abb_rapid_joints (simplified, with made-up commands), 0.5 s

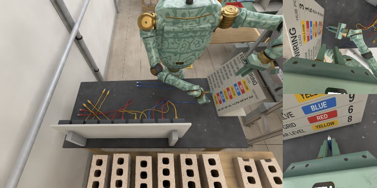R joints 36 -7 -58 68 66 -67 -23, 393 196 25, 1 67 -74, 100 0 1, 13. L joints 89 77 -73 121 142 -105 76, 374 294 313, -1 -34 -94, -5 -94 34, 26. Torso joints 377. Base. Camera 877 -225 969, -51 -7 -86, -1 100 -7
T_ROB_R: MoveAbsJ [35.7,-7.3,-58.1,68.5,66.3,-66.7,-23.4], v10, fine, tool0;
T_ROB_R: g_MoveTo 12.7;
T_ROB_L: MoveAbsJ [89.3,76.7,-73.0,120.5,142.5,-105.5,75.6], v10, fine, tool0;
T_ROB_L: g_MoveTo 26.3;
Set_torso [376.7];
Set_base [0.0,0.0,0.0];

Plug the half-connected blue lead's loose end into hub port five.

T_ROB_R: MoveAbsJ [35.7,2.5,-54.9,93.9,66.5,-85.0,2.3], v300, fine, tool0;
T_ROB_R: g_MoveTo 0.0;
T_ROB_L: MoveAbsJ [89.3,76.7,-73.0,120.6,142.5,-105.5,75.5], v10, fine, tool0;
Set_base [-0.1,0.0,0.0];
